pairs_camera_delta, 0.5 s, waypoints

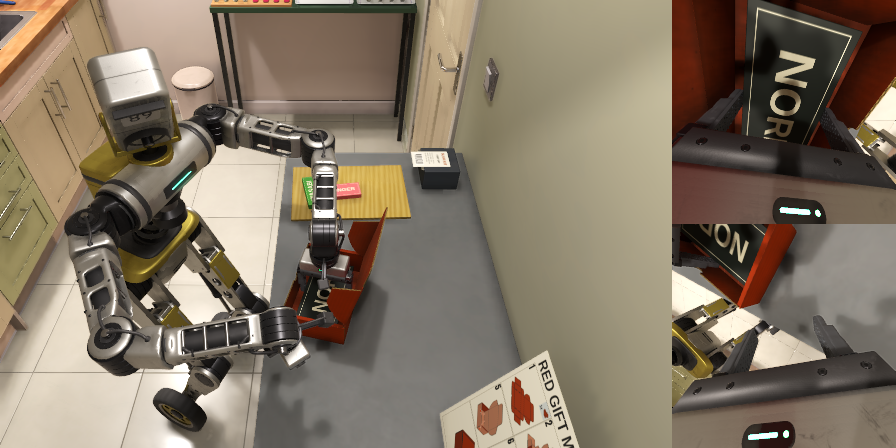R -99 253 1051, -1 36 93, 54 78 -30, 76. L -26 165 1254, 0 70 72, -97 -17 17, 103. Base. Camera 1053, 0 -70 -71

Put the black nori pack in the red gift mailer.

R: position x=+0 y=+0 z=+0 rotation rx=+0.1 ry=+0.0 rz=+0.0 | L: position x=-1 y=+17 z=+19 rotation rx=-0.2 ry=+0.1 rz=-0.1 grip=+6 | base forward=+0 left=+0 turn_left=+0.0
